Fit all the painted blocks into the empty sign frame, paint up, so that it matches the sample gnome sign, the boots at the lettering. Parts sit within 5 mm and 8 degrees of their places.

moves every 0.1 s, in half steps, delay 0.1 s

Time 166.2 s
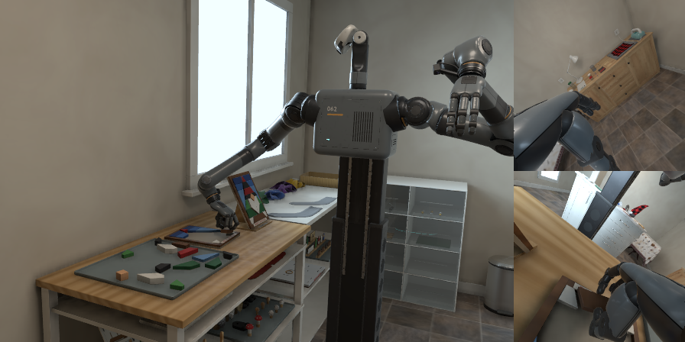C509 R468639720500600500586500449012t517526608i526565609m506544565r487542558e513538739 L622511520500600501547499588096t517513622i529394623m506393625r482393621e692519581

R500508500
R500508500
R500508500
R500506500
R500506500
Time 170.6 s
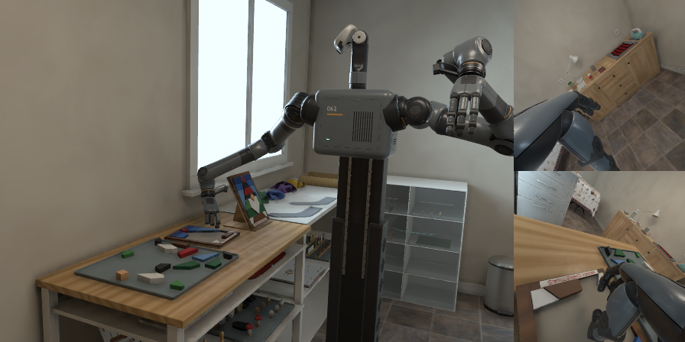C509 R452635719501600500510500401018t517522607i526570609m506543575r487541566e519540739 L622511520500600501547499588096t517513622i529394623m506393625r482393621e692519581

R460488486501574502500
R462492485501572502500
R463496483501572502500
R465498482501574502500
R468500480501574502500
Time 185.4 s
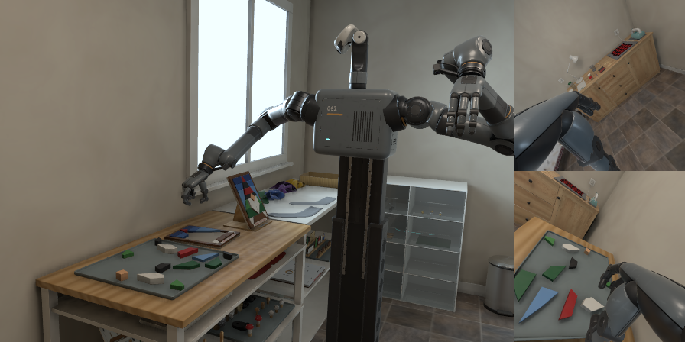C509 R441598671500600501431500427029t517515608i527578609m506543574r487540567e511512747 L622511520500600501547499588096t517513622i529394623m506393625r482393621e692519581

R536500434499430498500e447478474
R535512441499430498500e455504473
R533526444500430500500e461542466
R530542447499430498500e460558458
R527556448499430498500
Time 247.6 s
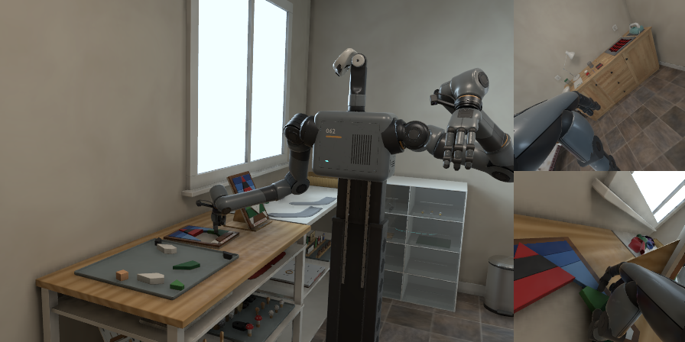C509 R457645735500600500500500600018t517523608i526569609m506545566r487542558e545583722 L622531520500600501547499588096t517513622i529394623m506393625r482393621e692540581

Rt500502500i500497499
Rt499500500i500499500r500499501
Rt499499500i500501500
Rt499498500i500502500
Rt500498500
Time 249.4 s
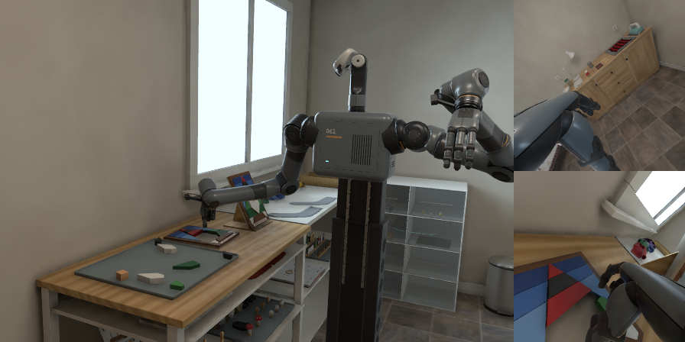C509 R439636726500600499500501600029t517515608i527578609m506544574r487540566e525584717 L622531520500600501547499588096t517513622i529394623m506393625r482393621e692540581

R420482413e413500444
R431488407503494501500e426496444
R446492414501468502500e458494471
R461496425500442500500e490492506
R475498437500430500500e507490527
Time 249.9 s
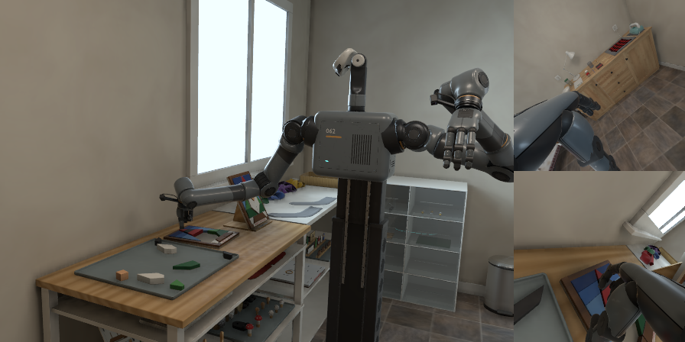C509 R420633702500600500484500599029t517515608i527578609m506544575r487540566e509583708 L622531519500600501547499588096t517513622i529394623m506393625r482393621e692540581

R483498442499426503500e512488536
R487500445499426503500e514486542
R491502445498426501500e510482541
R491500445498426501500e508478542
R494500448498424501500e506474543
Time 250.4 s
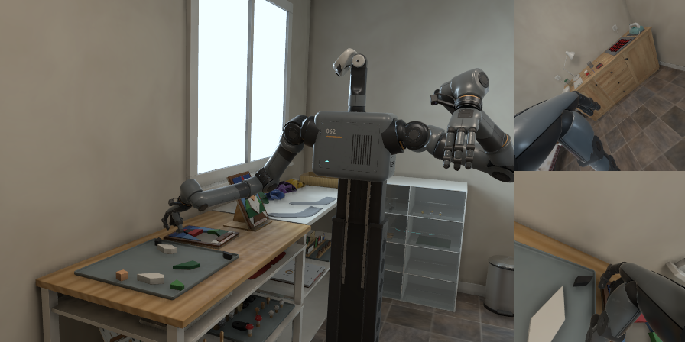C509 R415633686500600500425500566029t517515608i527578609m506544575r487540566e511578718 L622531520500600501547499588096t517513622i529394623m506393625r482393621e692540581

R500500451498424501500e504470542
R502500452498424501500e499466539
R502500452498424501500e491462536
R504498451498424501500e481458533
R507498454500426500500
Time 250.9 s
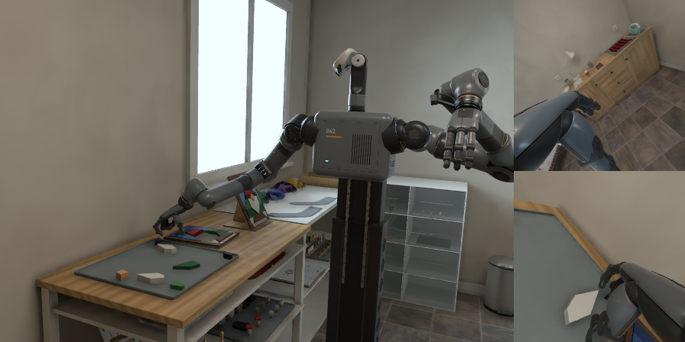C509 R414633672499600500400499501029t517515608i527578609m506544575r487540566e509569727 L622531520500600501547499588096t517513622i529394623m506393625r482393621e692540581

R508500456499426498500
R510500455497426499500
R510500455497426499500
R513502456497426499500
R515504457497430499500
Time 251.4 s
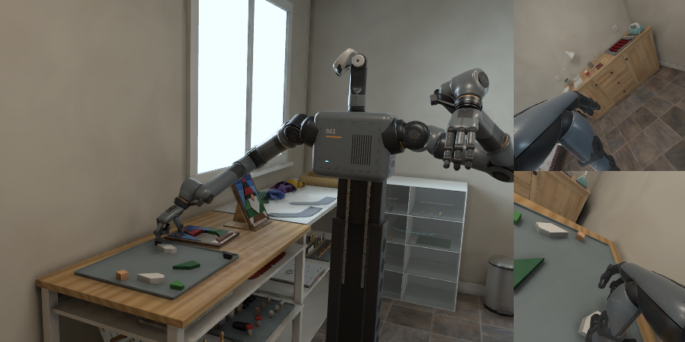C509 R416633659500600501423500436029t517515608i527578609m506544575r487540566e494550730 L622531520500600501547499588096t517513622i529394623m506393625r482393621e692540581

R515504462500436500500
R514502464500438500500
R517504461500436500500
R524504452497430499500
R529506448499426498500
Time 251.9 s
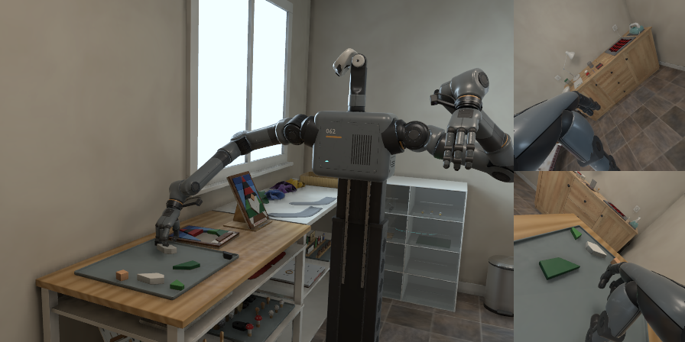C509 R419634648499600501475500403029t517515608i527578609m506544575r487540566e484546720 L622531520500600501547499588096t517513622i529394623m506393625r482393621e692540581

R530506447499426498500
R533508448499428498500
R533508452500436500500
R532506457500444500500
R528508467502458499500
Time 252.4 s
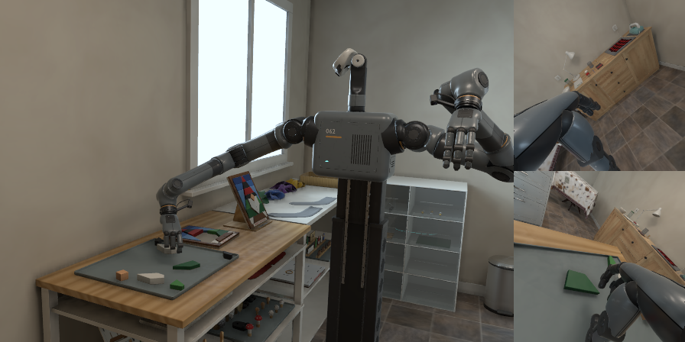C509 R428636634499600499540500408029t517515608i527578609m506544575r487540566e479555704 L622531520500600501547499588096t517513622i529394623m506393625r482393621e692540581

R523508476502470499500
R514510486500482500500
R507510495500492500500
R504504499
R500500500
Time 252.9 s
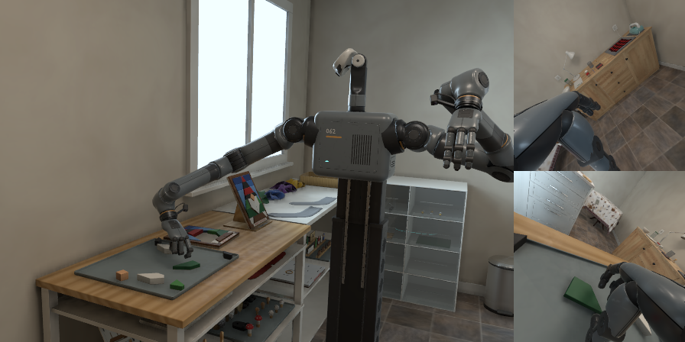C509 R432639629499600500558500419029t517515608i527578609m506544575r487540566e478558699 L622531520500600501547499588096t517513622i529394623m506393625r482393621e692540581

hold
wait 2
R506504500
R514508499501500497500
R525516497
R531522496500498500500
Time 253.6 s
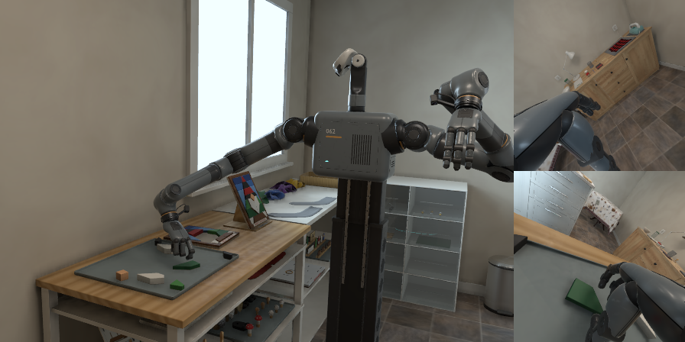C509 R435640629501600500558500418029t517515608i527578609m506544575r487540566e479559699 L622531520500600501547499588096t517513622i529394623m506393625r482393621e692540581

R527528498
R518528497
R508524499
R500514500
R500506500
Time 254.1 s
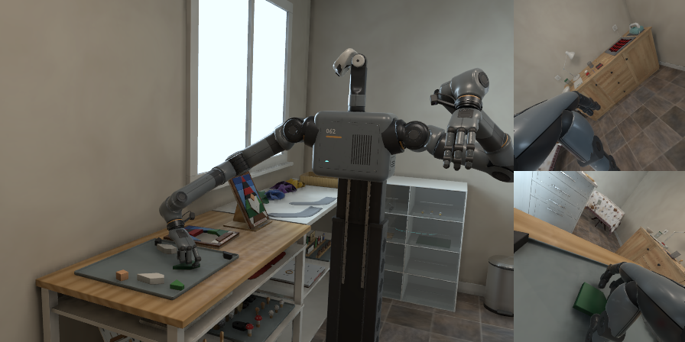C509 R439647628500600500559500419029t517515608i527578609m506544575r487540566e481562699 L622531520500600501547499588096t517513622i529394623m506393625r482393621e692540581

Re496494500
hold
hold
Rt500503500i500498500
Rt500505500i499496500
Ri499495500
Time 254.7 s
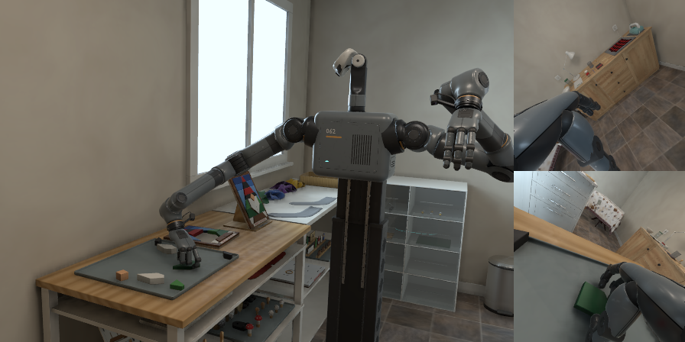C509 R439647628500600500559500419028t517516608i527577609m506544575r487540566e480561699 L622531520500600501547499588096t517513622i529394623m506393625r482393621e692540581

Rt500504500i499495500
Rt500500499i500499499
Rt501502499i500497498m500500498r500500499
Rt501503499m500500497r500500497
Ri500496500
Rm500500497r500500497
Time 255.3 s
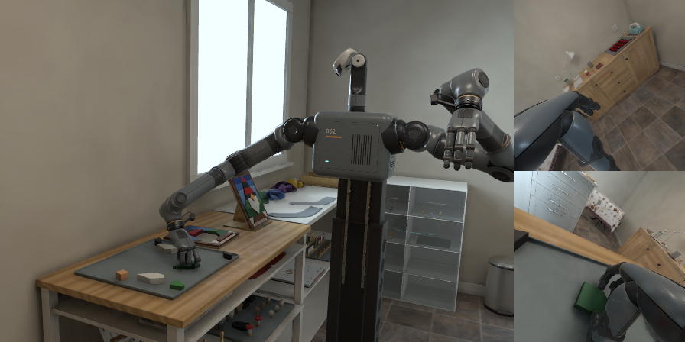C509 R439647628500600500559500419023t517519607i526573608m506544572r487540564e480561699 L622531520500600501547499588096t517513622i529394623m506393625r482393621e692540581

Rt500504500m500500497r500500497
Ri500497499m500500497
R500500500m500500497r500500497
R500492500
R498478501m500500497r500501498
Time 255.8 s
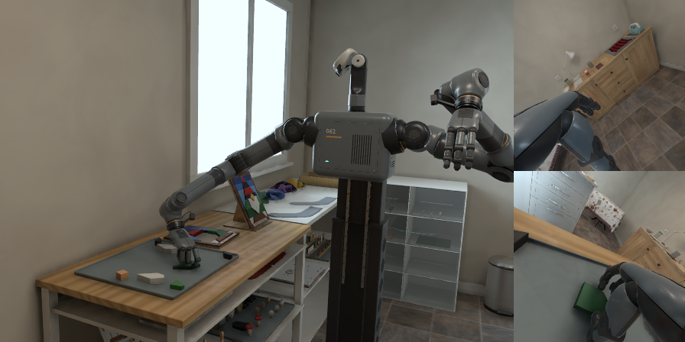C509 R439646628500600500559500419023t517519608i526573609m506544568r487540560e480560700 L622531520500600501547499588096t517513622i529394623m506393625r482393621e692540581

R492458501500504500500
R484448504500512500500
R458458508500534500500i500496499r500501499
R433478516500554500500
R427490523500564500500
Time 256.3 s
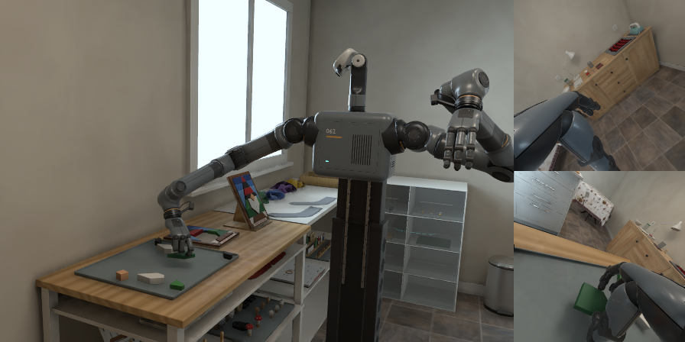C509 R432636630500600500543500410023t517519608i526573609m506544566r487542558e479556704 L623531520500600501547499588096t517513622i529394623m506393625r482393621e692540581

R432494529500570500500
R439496535498572501500e507476538
R445496539499574503500e507470540
R452500541501574502500e505470535
R457502543500574500500e506472530
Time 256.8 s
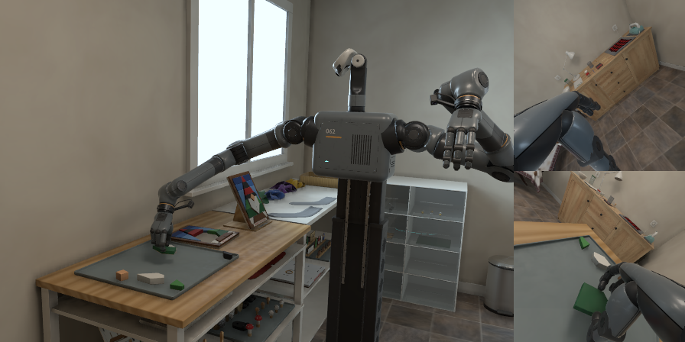C509 R415635639500600500477501403023t517519608i526573609m506544566r487542558e481551712 L622531520500600501547499588096t517513622i529394623m506393625r482393621e692540581

R468504549500572500500e524498538
R481502555501572502500e541526544
R498502565499572503500e561546551
R514500574499570503500
R532502586501568502500
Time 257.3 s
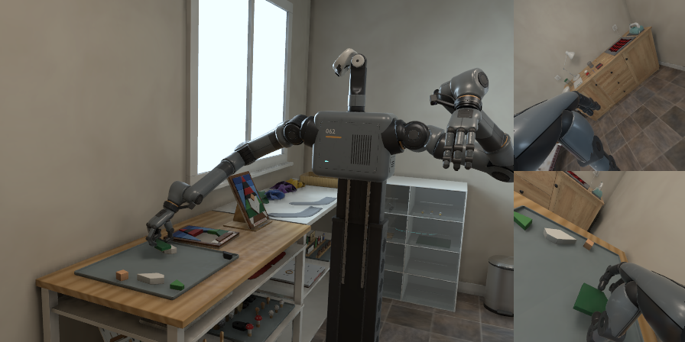C509 R410635657501600500417501445023t517519608i526573609m506544566r487542558e493556726 L622531520500600501547499588096t517513622i529394623m506393625r482393621e692540581

R545498590501562502500
R557498594501556502500
R568500594502550499500
R574500593502546499500
R578500592502546499500
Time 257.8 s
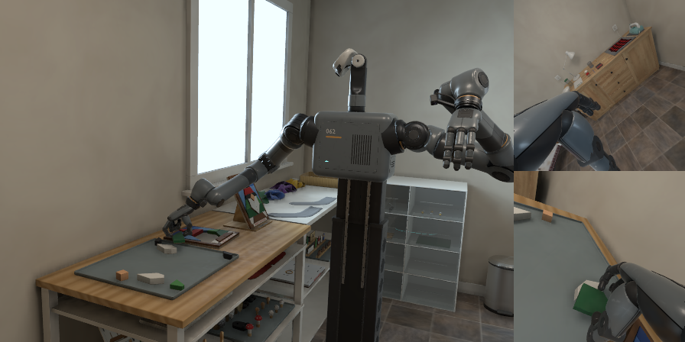C509 R426634682500600499400500493023t517519608i526573609m506544566r487542558e520564737 L622531520500600501547499588096t517513622i529394623m506393625r482393621e692540581

R581504590502546499500e602506524
R579506585502546499500e598504515
R575510575502548499500e591508502
R568512563500546500500t501505498m500501499e579510492
R553516546500538500500
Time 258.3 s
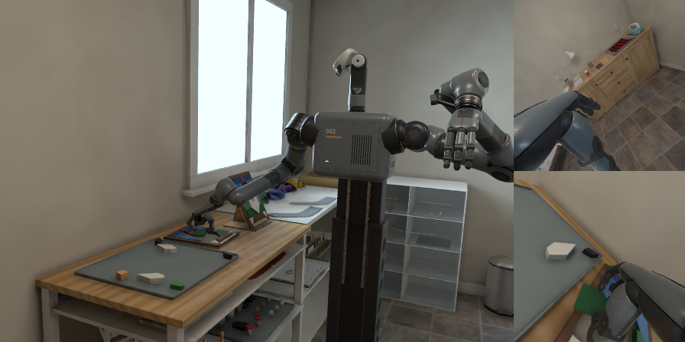C509 R446635703499600499407499536023t517519608i526573609m506544566r487542558e545566740 L622531520500600501547499588096t517513622i529394623m506393625r482393621e692540581

R538522530501530497500
R523522514501518497500
R510516504502508499500
R503510501
hold
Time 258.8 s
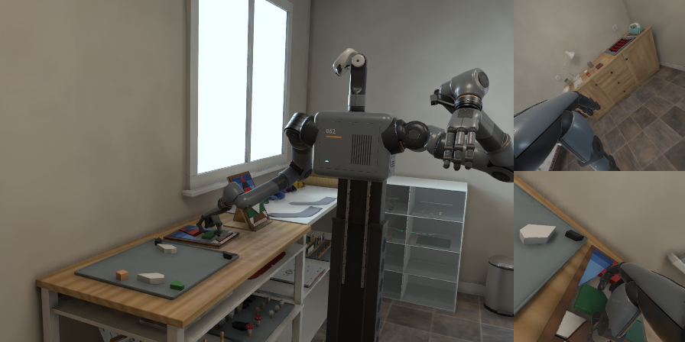C509 R452640707500600500413500550023t517520607i526573609m506545565r487542558e551569737 L622531520500600501547499588096t517513622i529394623m506393625r482393621e692540581

hold
R500498500
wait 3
R500498500
R497494499499502498500
R496496500
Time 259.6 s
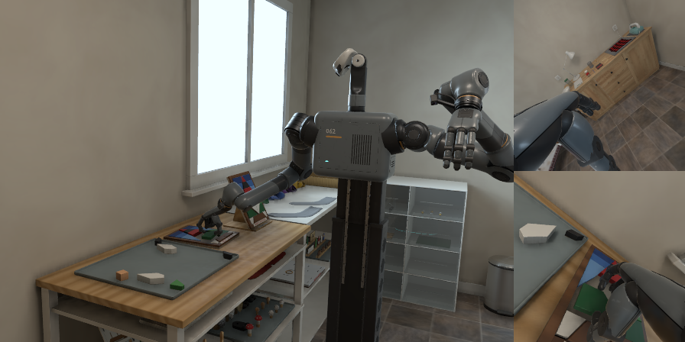C509 R452639707500600500414500550023t517520607i526573609m506545565r487542558e550569737 L622531520500600501547499588096t517513622i529394623m506393625r482393621e692540581

R497502499
R500506500
R500508500
R500508500
R500506500
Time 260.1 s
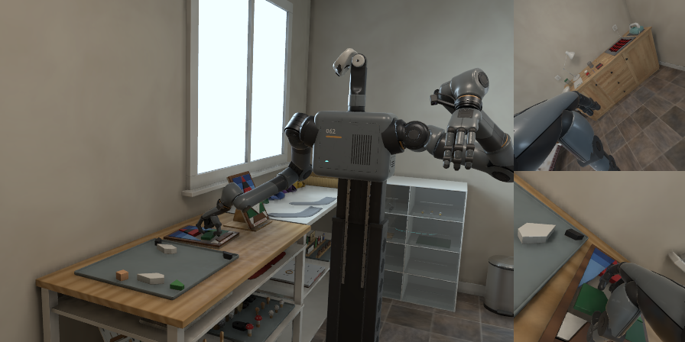C509 R451641707501600500414501551023t517520607i526573609m506545565r487542558e550570736 L622531520500600501547499588096t517513622i529394623m506393625r482393621e692540581

R501506502
R501508502
R500508500
R502506499
R503506501
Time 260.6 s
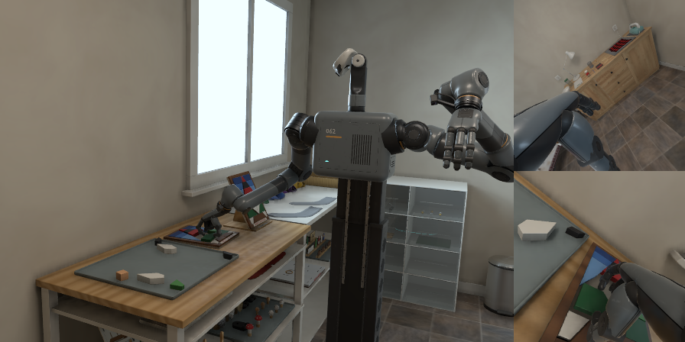C509 R451643707501600500414501551023t517520607i526573609m506545565r487542558e550571736 L622531520500600501547499588096t517513622i529394623m506393625r482393621e692540581

R501506502
R500506500
R503502497
R504500494
R503500492
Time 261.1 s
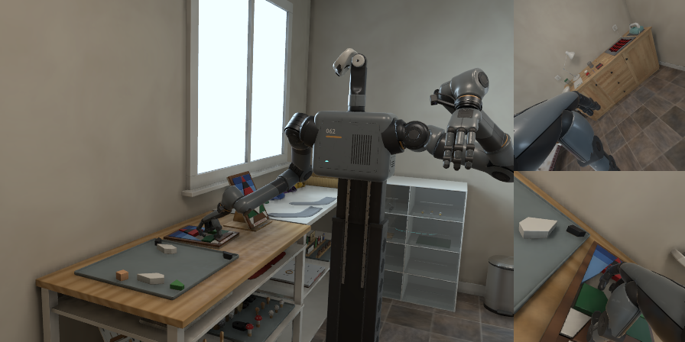C509 R452644707501600500414501551023t517520607i526573609m506545565r487542558e550571735 L622531520500600501547499588096t517513622i529394623m506393625r482393621e692540581

R503500492
R504500494
R504500494
hold
hold
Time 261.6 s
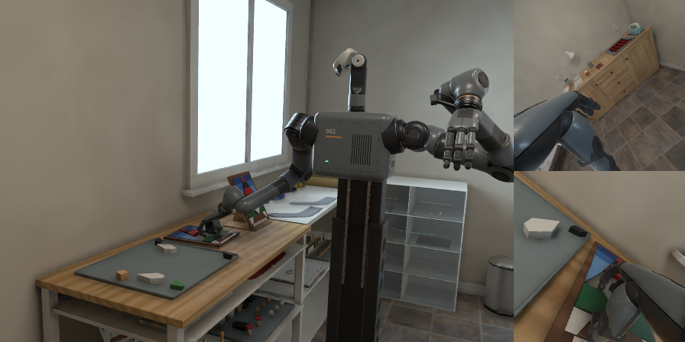C509 R453644706501600500414500551023t517520607i526574609m506545565r487542558e551571735 L622531520500600501547499588096t517513622i529394623m506393625r482393621e692540581

hold
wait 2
R502490499501500502500
R502480499
R500470504e499486513
R495466509e496482517
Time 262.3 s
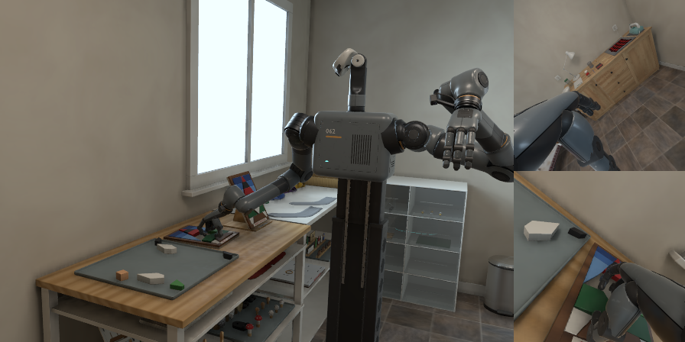C509 R453641705500600500414500551023t517520607i526574609m506545565r487542558e551570736 L622531520500600501547499588096t517513622i529394623m506393625r482393621e692540581

R494480511
R495500509
hold
R498502501
hold
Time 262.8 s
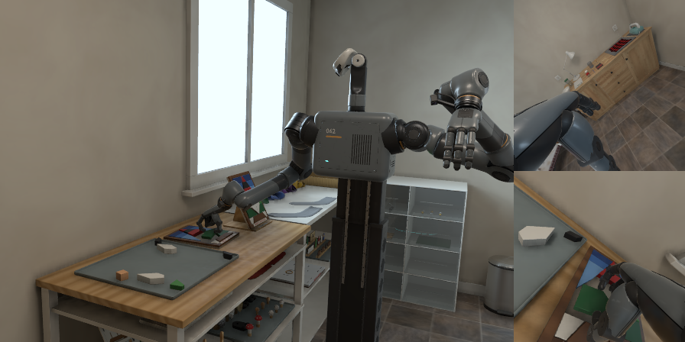C509 R452638707500600500414500551023t517520607i526574609m506545565r487542558e551569737 L622531520500600501547499588096t517513622i529394623m506393625r482393621e692540581

hold
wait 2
R499500498500498500500
R499496498
R499498498
R497502499
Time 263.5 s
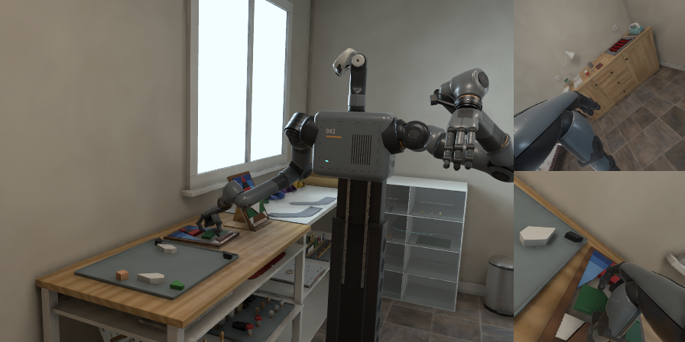C509 R452638707500600500413500550023t517520607i526574609m506545565r487542558e550569737 L622531520500600501547499588096t517513622i529394623m506393625r482393621e692540581

R500506500
R500508500
R500510500
R500508500
R500506500
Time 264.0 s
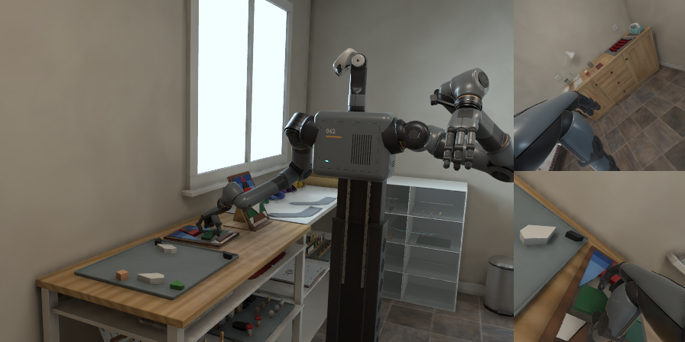C509 R451640707500600500413500550023t517520607i526574609m506545565r487542558e550569736 L622531520500600501547499588096t517513622i529394623m506393625r482393621e692540581

R500506500
R500508500
R500508500
R501508502
R501508502
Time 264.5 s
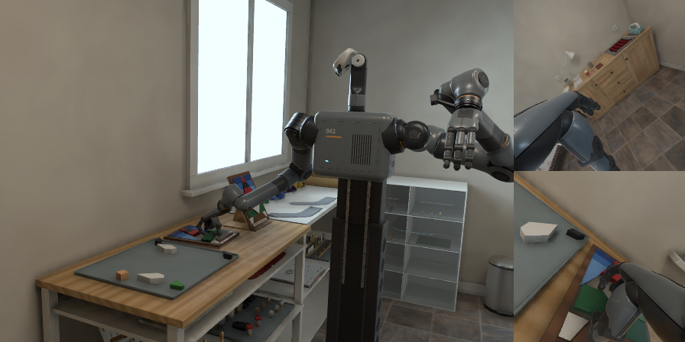C509 R451642707500600500413500550023t517520607i526574609m506545565r487542558e550570736 L622531520500600501547499588096t517513622i529394623m506393625r482393621e692540581

R501508502t501503500
R501508504
R503506501
R503504497
R504502494
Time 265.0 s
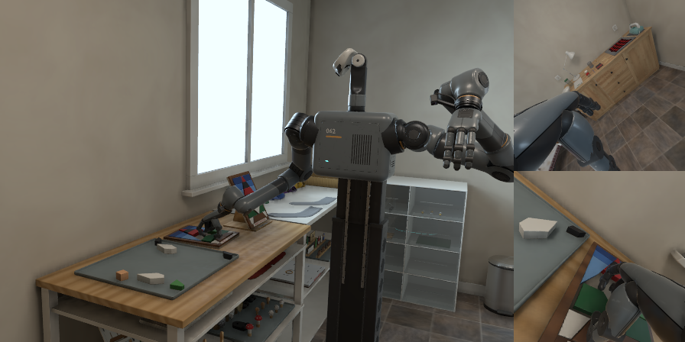C509 R452644707500600500413500550023t517519608i526573609m506545565r487542558e551571735 L622531520500600501547499588096t517513622i529394623m506393625r482393621e692540581

R503500492
R505500491
R505500491
R504500494
hold
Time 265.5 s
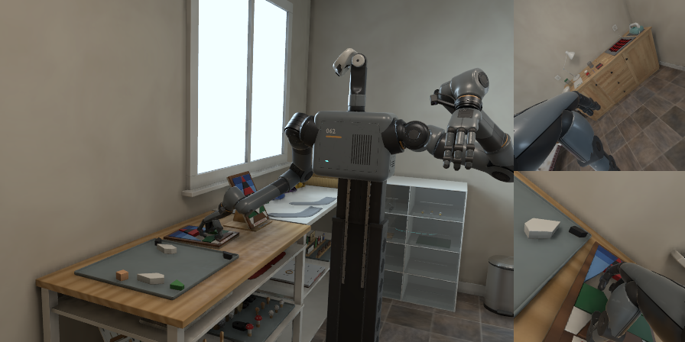C509 R453644706500600500413499550023t517520608i526574609m506545565r487542558e551571735 L622531520500600501547499588096t517513622i529394623m506393625r482393621e692540581

hold
hold
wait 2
R501492497497500499500
R502482499
R499470503
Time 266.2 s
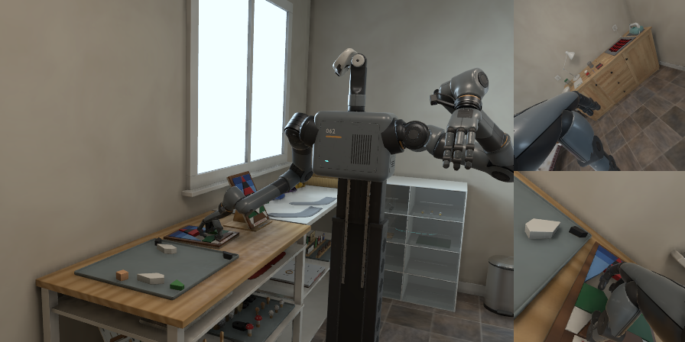C509 R453643705500600499413500550023t517520608i526574609m506545565r487542558e551571735 L622531520500600501547499588096t517513622i529394623m506393625r482393621e692540581

R497466508e496484517
R495480509
R493498509
hold
hold
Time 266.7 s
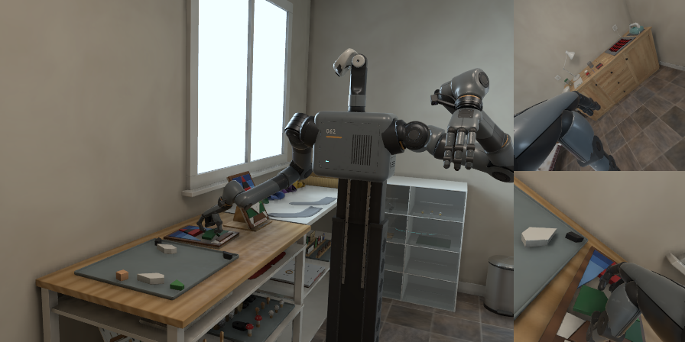C509 R452638707500600499413500550023t517519608i526573609m506545565r487542558e551569737 L622531520500600501547499588096t517513622i529394623m506393625r482393621e692540581

Rt500504499
hold
hold
hold
hold
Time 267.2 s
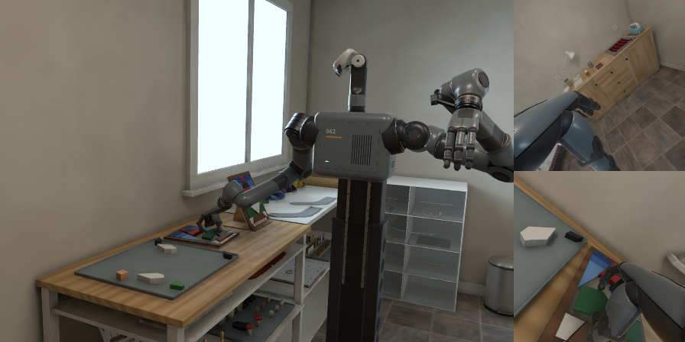C509 R452638707500600499413500550023t517520608i526573609m506545565r487542558e551569737 L622531520500600501547499588096t517513622i529394623m506393625r482393621e692540581

R500498500
R500494500502500499500
R498492501
hold
R497500499
R498506501
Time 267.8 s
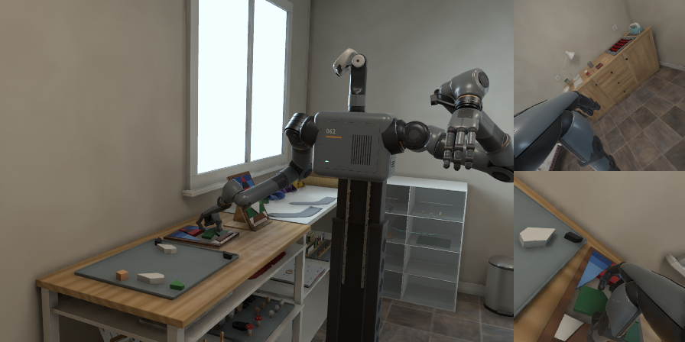C509 R452637707500600500413500550023t517520608i526573609m506545565r487542558e550569737 L622531520500600501547499588096t517513622i529394623m506393625r482393621e692540581

R500508500
R500510500
R500510500
R500510500
R500508500
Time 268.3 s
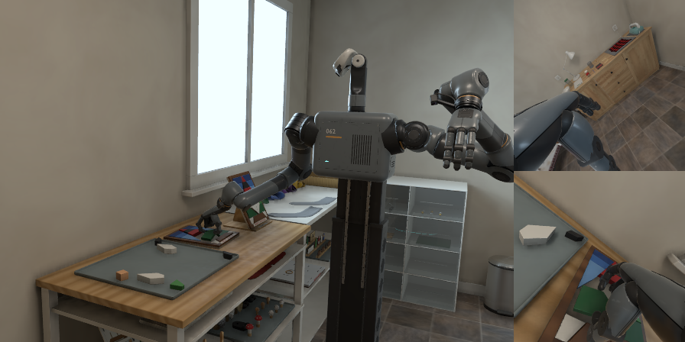C509 R451640707500600500413500550023t517520608i526573609m506545565r487542558e550570737 L622531520500600501547499588096t517513622i529394623m506393625r482393621e692540581

R500508500
R502506499
R502506499
R501506502
R499508503
